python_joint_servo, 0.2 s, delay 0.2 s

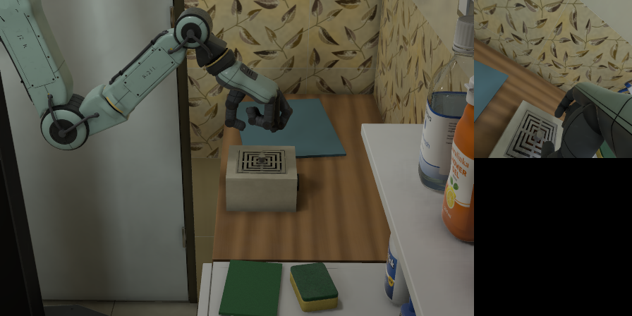R joints -25 9 124 -5 -96 8, 535 220 158, 0 3 -100, 96 27 1, 32, tips 21 21 133, 21 91 134, 8 53 89, -13 49 80. Torso joints 681. Camera 1079 -980 809, -39 79 -48, 90 44 -1
arm.servo_j([-0.444, 0.160, 2.166, -0.087, -1.674, 0.144])
arm.gripper.move(0.032)
arm.move_thumb(0.021, 0.021, 0.133)
arm.move_index(0.021, 0.091, 0.134)
arm.move_middle(0.008, 0.053, 0.089)
arm.move_ring(-0.013, 0.049, 0.080)
torso.move(0.681)

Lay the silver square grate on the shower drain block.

arm.servo_j([-0.454, 0.197, 2.301, -0.096, -1.855, 0.134])
arm.gripper.move(0.038)
arm.move_thumb(0.018, 0.017, 0.138)
arm.move_index(0.020, 0.095, 0.139)
arm.move_middle(0.008, 0.053, 0.090)
